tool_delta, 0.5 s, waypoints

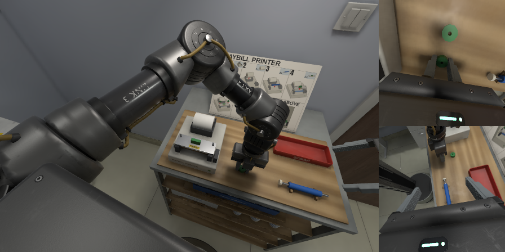R 413 402 210, -67 71 23, 33 0 94, 110. L 203 579 294, 0 100 0, 95 0 -31, 26. Base. Camera 606, 0 75 66, 100 0 0

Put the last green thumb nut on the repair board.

R500501500 L500500499500500501515 B500500500
